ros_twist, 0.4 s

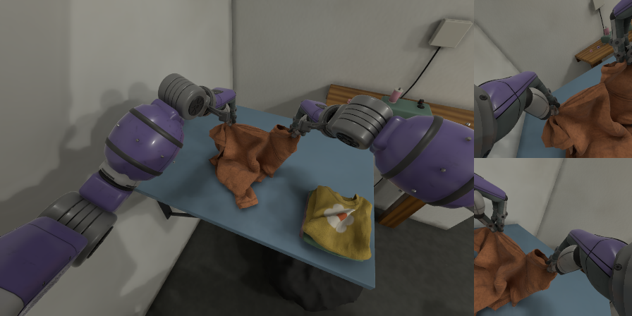R 600 -83 173, 24 25 -94, 96 9 27, 0, tips 14 42 125, 21 50 126, 4 49 126, -12 47 122. L 632 97 167, 25 -14 -96, -93 25 -28, 0, tips 13 -40 124, 22 -51 126, 4 -50 126, -13 -47 122. Base. Head 8 48. Camera 152 11 544, 66 9 -74, 14 -99 0

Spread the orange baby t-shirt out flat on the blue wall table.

right_twist: {linear: {x: 0.063, y: -0.019, z: -0.077}, angular: {x: -0.04, y: 0.07, z: 0.01}}
right_gripper: {position: 0.000}
right_thumb: {thumb_x: 0.000, thumb_y: 0.000, thumb_z: 0.000}
right_index: {index_x: 0.000, index_y: 0.000, index_z: 0.000}
right_middle: {middle_x: 0.000, middle_y: 0.000, middle_z: 0.000}
right_ring: {ring_x: 0.000, ring_y: 0.000, ring_z: 0.000}
left_twist: {linear: {x: 0.039, y: -0.016, z: -0.074}, angular: {x: 0.00, y: 0.08, z: 0.00}}
left_gripper: {position: 0.000}
left_thumb: {thumb_x: 0.000, thumb_y: 0.000, thumb_z: 0.000}
left_index: {index_x: 0.000, index_y: 0.000, index_z: 0.000}
left_middle: {middle_x: 0.000, middle_y: 0.000, middle_z: 0.000}
left_ring: {ring_x: 0.000, ring_y: 0.000, ring_z: 0.000}
cmd_vel: {linear: {x: 0.000, y: 0.000}, angular: {z: 0.000}}
head: {pan: 0.00, tilt: 0.00}
